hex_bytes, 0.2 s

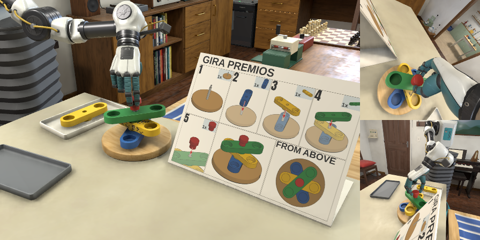R -126 401 947, 1 100 0, 0 0 -100, 32, tips 15 23 125, 24 70 126, 7 71 126, -10 40 66, -21 39 60. Base. Camera 544, 0 44 90, 100 0 0

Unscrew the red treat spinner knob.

80280B801800800800D6E8088B17D27F67BB7E97F67A97E38007FF7D97FD8007E5800800800
